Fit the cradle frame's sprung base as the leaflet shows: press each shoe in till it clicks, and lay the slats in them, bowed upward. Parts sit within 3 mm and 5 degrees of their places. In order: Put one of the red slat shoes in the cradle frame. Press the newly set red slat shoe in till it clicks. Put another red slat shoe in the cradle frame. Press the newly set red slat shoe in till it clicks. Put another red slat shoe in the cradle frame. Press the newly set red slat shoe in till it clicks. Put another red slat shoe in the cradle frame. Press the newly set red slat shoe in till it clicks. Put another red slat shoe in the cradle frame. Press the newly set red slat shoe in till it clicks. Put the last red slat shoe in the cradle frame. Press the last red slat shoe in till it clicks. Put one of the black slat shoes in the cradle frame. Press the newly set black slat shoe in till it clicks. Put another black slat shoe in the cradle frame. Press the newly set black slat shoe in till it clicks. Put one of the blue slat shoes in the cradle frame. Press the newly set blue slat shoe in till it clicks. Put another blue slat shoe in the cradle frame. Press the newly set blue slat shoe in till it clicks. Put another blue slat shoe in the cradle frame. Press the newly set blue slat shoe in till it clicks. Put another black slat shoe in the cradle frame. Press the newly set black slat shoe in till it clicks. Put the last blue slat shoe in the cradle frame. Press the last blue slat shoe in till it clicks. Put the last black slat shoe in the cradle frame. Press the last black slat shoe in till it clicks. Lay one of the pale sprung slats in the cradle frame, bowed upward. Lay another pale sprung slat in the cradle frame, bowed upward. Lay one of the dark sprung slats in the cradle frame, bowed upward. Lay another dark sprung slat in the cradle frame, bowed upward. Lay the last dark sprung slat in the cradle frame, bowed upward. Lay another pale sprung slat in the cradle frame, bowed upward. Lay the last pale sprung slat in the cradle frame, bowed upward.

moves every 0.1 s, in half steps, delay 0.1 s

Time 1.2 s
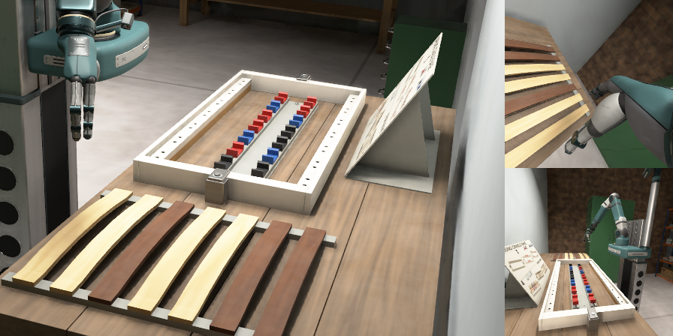C523 R437605532501600500514500401096t515488623i521606624m504606625e418494626

hold
Rm500498500
Ri498500500m500481499
Ri496500500m500456485
Ri495500500m501444462
Rm502457456
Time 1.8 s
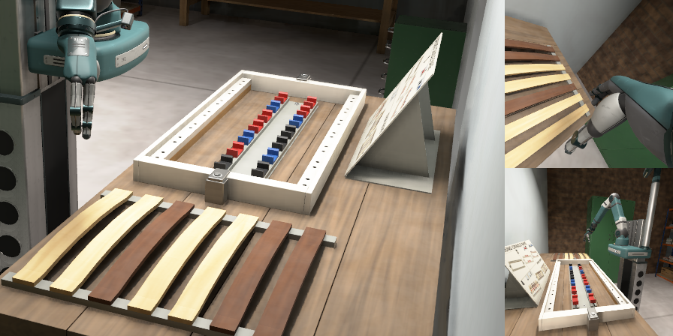C523 R437605532501600500514500401081t515488623i518606624m504563611e418494626

Ri498500500m502481468
hold
Rm501498493
Rm500500495
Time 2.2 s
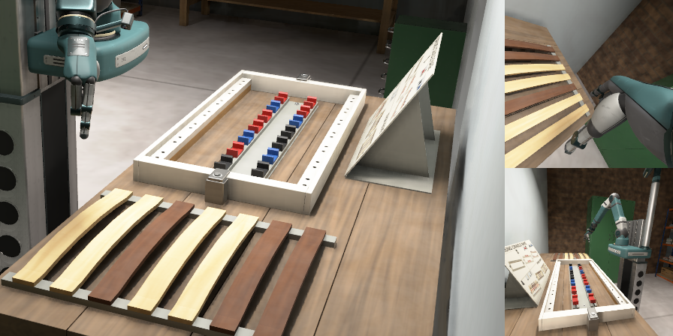C523 R437605532501600500514500401072t515488623i516605624m506544578e418494626

R500494500
R500480500e499482502
R500462500e499464502
R500452500e499454502
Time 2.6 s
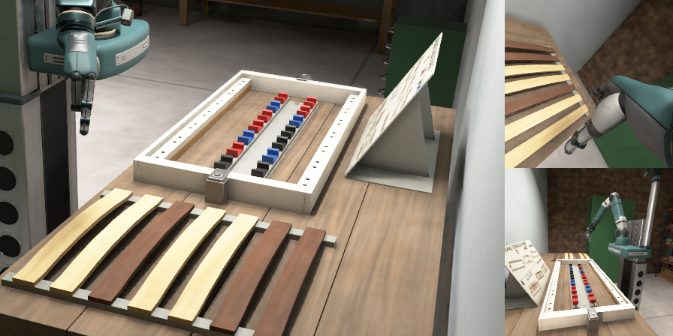C523 R437601533501600500514500401072t515488623i516605624m506544575e418491626

R500452500e499456502
R500460500e501458498
R500474500e502466492
hold
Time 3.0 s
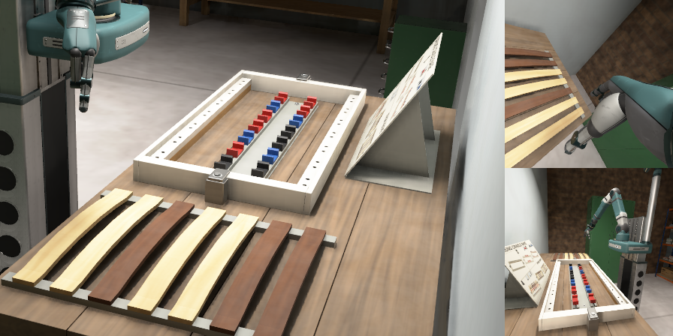C523 R437593533501600500514500401072t515488623i516605624m506544575e418482626

hold
hold
hold
hold
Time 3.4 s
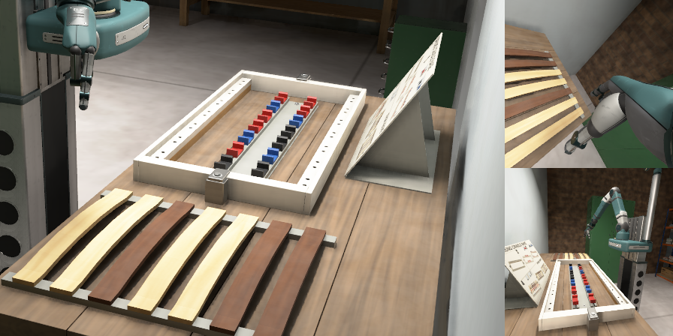C523 R437593533501600500514500401072t515488623i516605624m506544575e418482626

B500500502
B499500506
B497500513
B496500521
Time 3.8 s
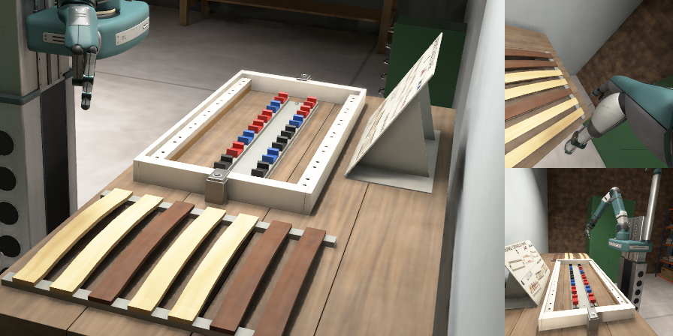C523 R439593533501600500516500401072t515488623i516605624m506544575e418482626

R500500500 B495500529
B494500536
R502500501 B492500543
B491500549
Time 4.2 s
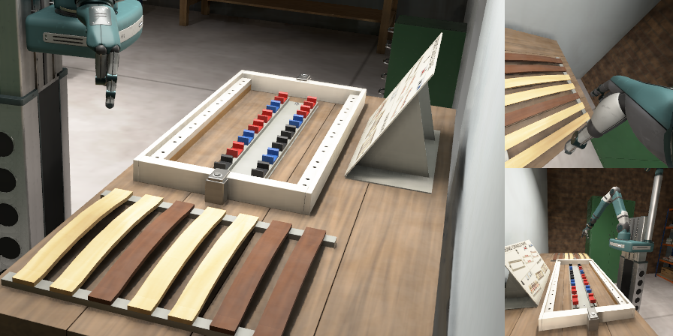C523 R449593538501600500526500403072t515488623i516605624m506544575e419482628

B490499555
B489499561
R502500501 B488499566
B487499570
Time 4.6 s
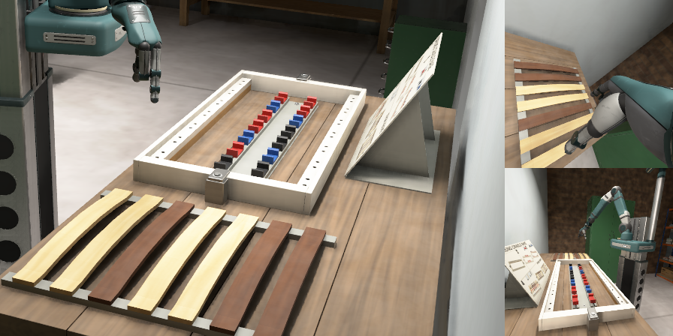C523 R464593549501600501542500409072t515488623i516605624m506544575e420482633

B487499575
B486499579
B485499582
B485499585
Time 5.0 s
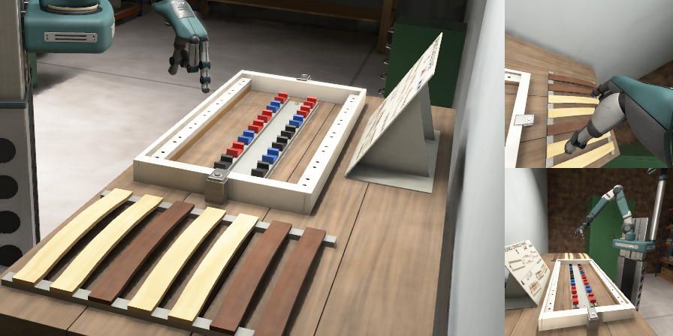C523 R481593567501600501561500421072t515488623i516605624m506544575e420482639

B485499587
R502500501 B484498588
B483498588
B484498589
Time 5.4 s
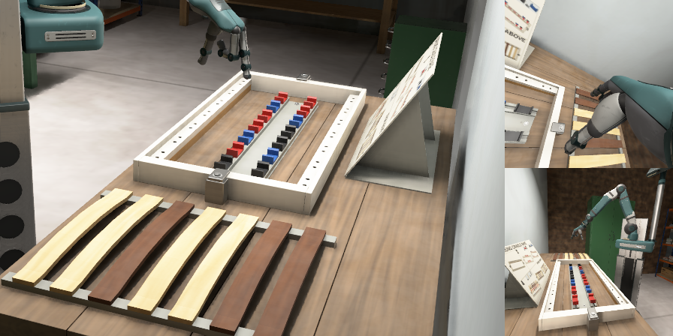C523 R496593592500600501579500438072t515488623i516605624m506544575e418482646

B484498588
B484498587
B485498585
B485499582
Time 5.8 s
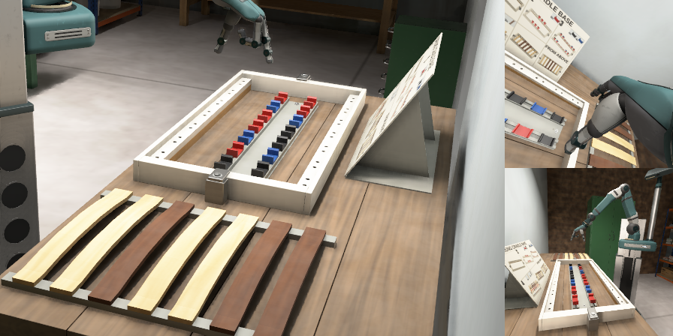C523 R503593619500600501592500460072t515488623i516605624m506544575e414482652

B486499580
B486499577
B487499574
B488499568
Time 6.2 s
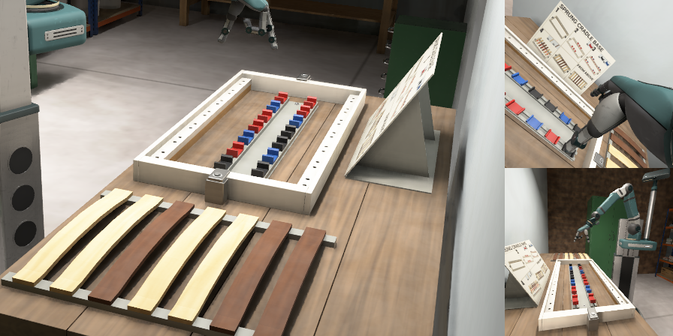C523 R504593643500600501598500481072t515488623i516605624m506544575e410482656

B489499564
B490499558
B491499552
R500500500 B492499545
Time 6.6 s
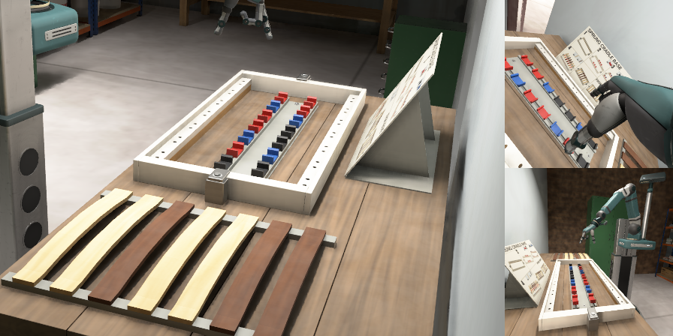C523 R501593662500600501600500498072t515488623i516605624m506544575e406482658

B493499539
B494499532
R500500500 B495499525
B497499518
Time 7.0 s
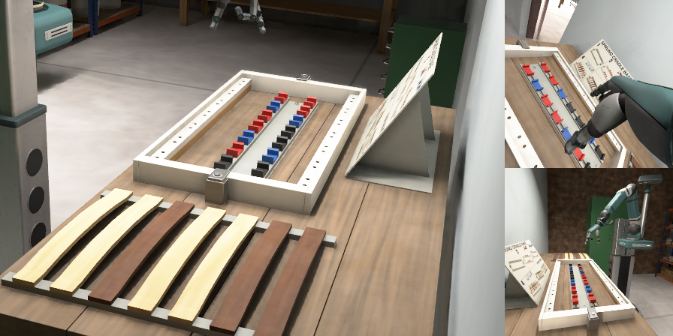C523 R497593672500600501600500508072t515488623i516605624m506544575e403482659

R501500498 B498499511
hold
hold
hold
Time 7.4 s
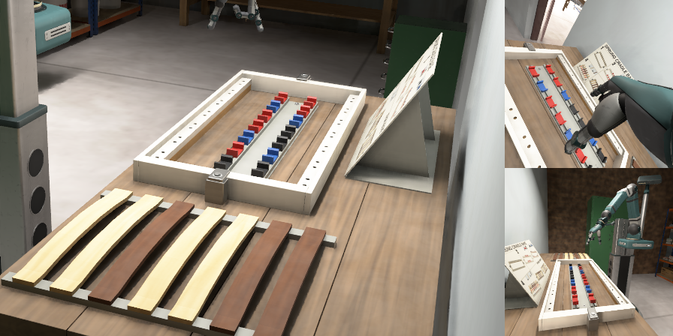C523 R497593674500600501600500510072t515488623i516605624m506544575e403482659

hold
R500512491t500509501i499491501 B500500500
R502526477498502499500t500512501i499489501
R503542457498508499500t500513501i500487501
R504552440500512500500t500510497i500487491
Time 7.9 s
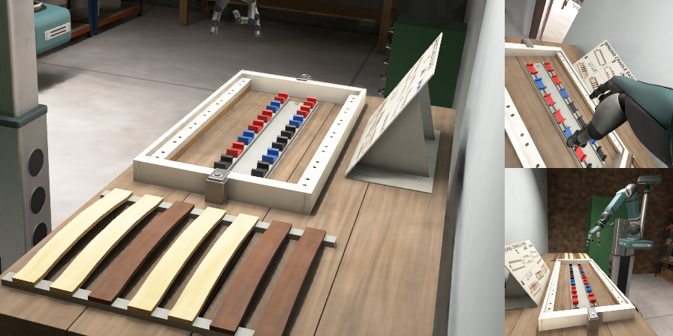C523 R497598669500600500600500508055t515499624i515594625m506544575e406483659

R505560425500516500500t500511491i500487486
R504560416500518500500t501513483i501488483
R505558410500520500500t500510485i501490489
R504556407498520499500t501511490i501497496
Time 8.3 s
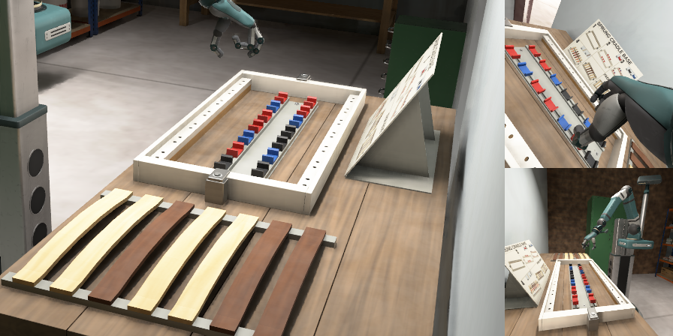C523 R498610654499600500600501495031t516514610i516577608m506544575e415488654

R504554407498520499500t500504496i501497499
R504552407500520500500t500503499i500497500
R505548410502520501500i500497499
R504542418501520503500t500508498i501491497m500500497
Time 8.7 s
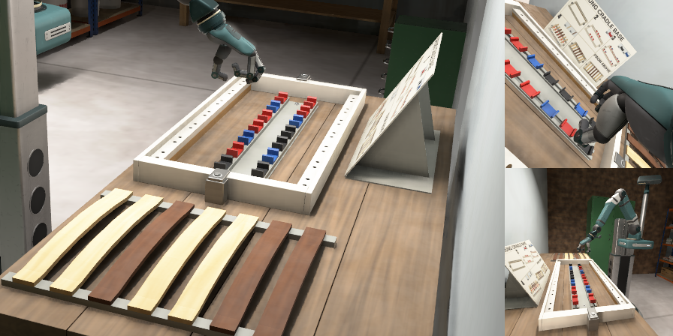C523 R499621636499600501598501480024t516519607i517573607m506544575e424494646

R503530437502516505500t500502499i500497499m500500499
R502518459504510506500t501508498i501492498m500500498
R501508479503506504500t500498501i499504502m500500502
hold
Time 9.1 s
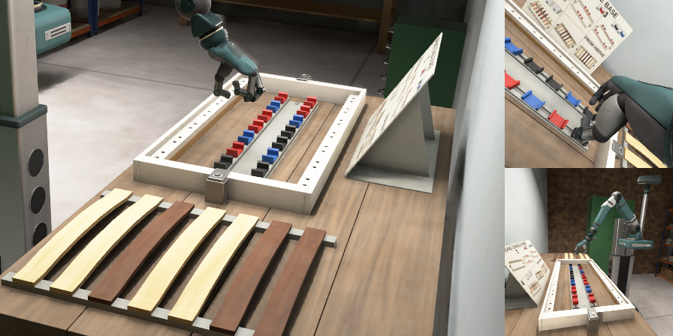C523 R500626627496600503596505472015t517525605i518567606m506544573e427497642

R499500497500500500500
hold
hold
R498512499
R498530499
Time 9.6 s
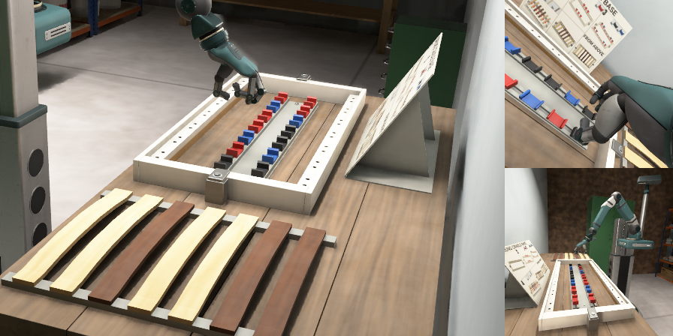C523 R500626626496600503596505472022t516522606i517572608m506544575e428498641

R499554497
R500572496
R497582496500500500500
R497578496
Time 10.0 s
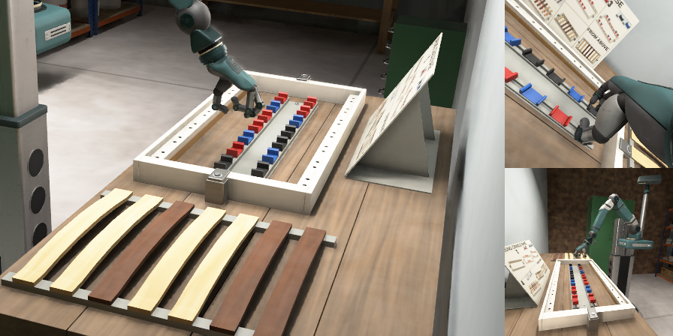C523 R500638626495600503596505472022t516522606i517572608m506544575e435507639

R496562498
R498542499
R500522500
hold
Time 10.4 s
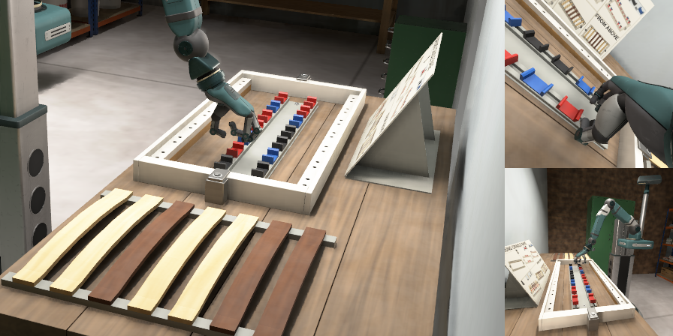C523 R499649626495600503596505472022t516522606i517572608m506544575e441514637

hold
hold
R498510499
R498522499
R500530500
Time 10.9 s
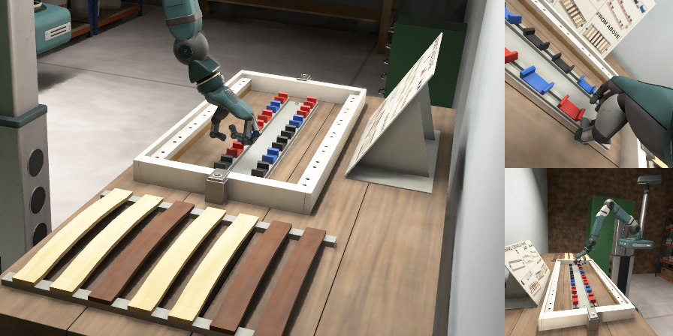C523 R499651626495600503596505472022t516522606i517572608m506544575e442516637

R500530500t501505500i501495500
R500520500
R500510500500502500500i501495500
R501502498i500495500
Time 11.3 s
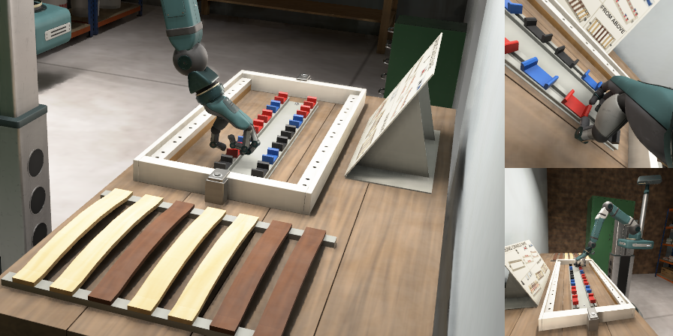C523 R499656626495600503596505472016t517525606i517568608m506544575e444519637

Rt500501500i500495500
Rt500502500i500495500
Rt500499499i500499499m500500499
R499500502500500500500t500502498i501497498m500500497
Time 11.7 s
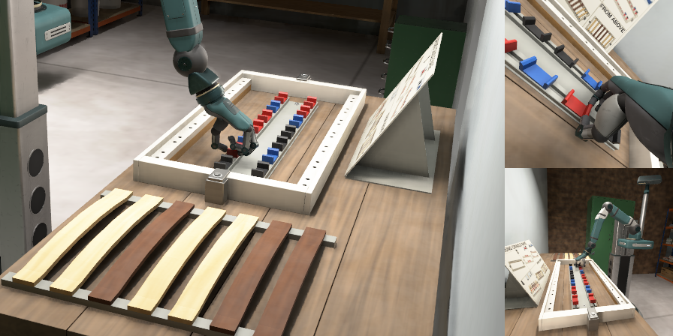C523 R499656625495600503596505471013t517526607i517564608m506544575e444519636

Rt500505498i501495497
Rm500500497
Rt501507499i501493498m500500497
R500490500i501492497m500500497
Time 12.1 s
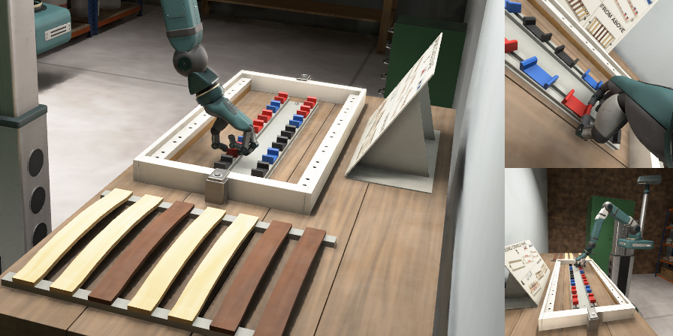C523 R499656626495600503596505471012t517528606i518565608m506544571e444519636

R500472500m500500497
R489452504t500506497m500500497
R472436509
R445442518498498499500m500500497
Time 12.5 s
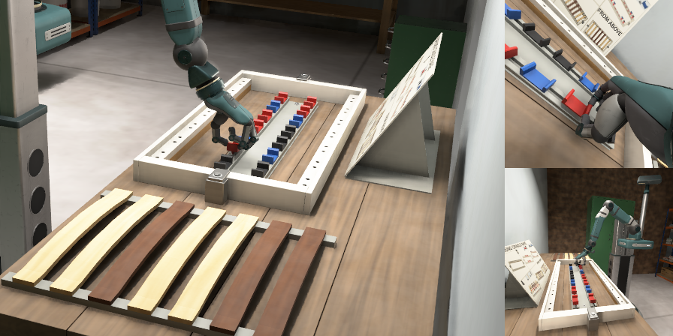C523 R498649626496600503596505471011t518528606i517565608m506544567e439511638

R414466528499498497500
R396488533499498497500m500500497
R393496534499498497500
R408496531498496499500
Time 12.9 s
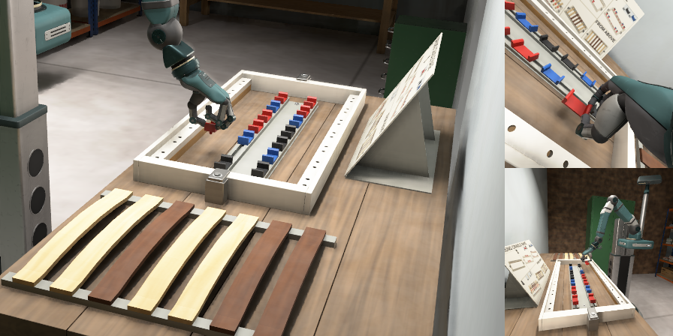C523 R480643631498600502596503472011t518528606i517565608m506544564e432503640

R431496525t500506498i502491496m500501499
R460498514
R484500506500500500500
hold
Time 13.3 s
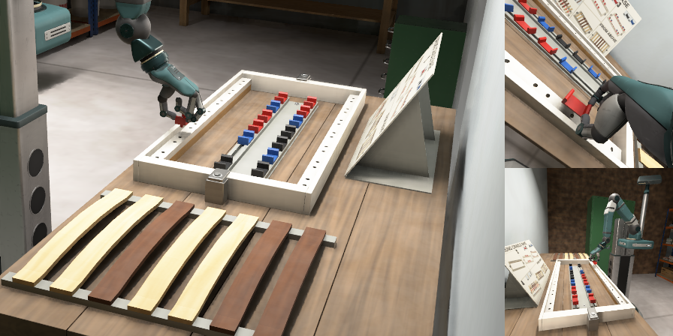C523 R468642635498600501597502474012t518528607i518565608m506545563e431501641

hold
hold
B504500500
B517500498
